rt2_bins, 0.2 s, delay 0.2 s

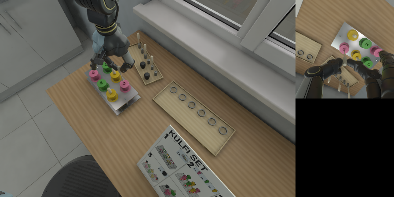R 633 -204 216, 0 0 -100, 7 100 0, 7, tips 0 -16 175, 30 100 175, 0 14 178, -30 94 176. Base. Camera 304 -419 689, 42 13 -90, 26 -97 -2

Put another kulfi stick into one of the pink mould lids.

0 128 128 118 129 127 128 255 128 128 128 128 128 128 128 128 128 128 128 128 128 128 128
